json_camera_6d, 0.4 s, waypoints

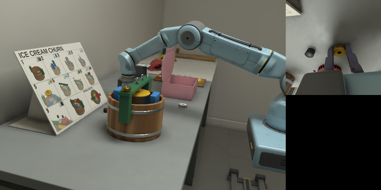R -79 19 1309, -7 96 28, 15 -27 95, 28. Base. Camera 407, 7 -96 -28
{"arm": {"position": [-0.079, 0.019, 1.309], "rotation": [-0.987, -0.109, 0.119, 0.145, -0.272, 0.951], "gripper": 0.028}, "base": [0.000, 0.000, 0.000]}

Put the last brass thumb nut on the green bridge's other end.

{"arm": {"position": [-0.075, -0.003, 1.297], "rotation": [-0.993, -0.095, 0.071, 0.095, -0.277, 0.956], "gripper": 0.018}, "base": [0.000, 0.000, 0.000]}
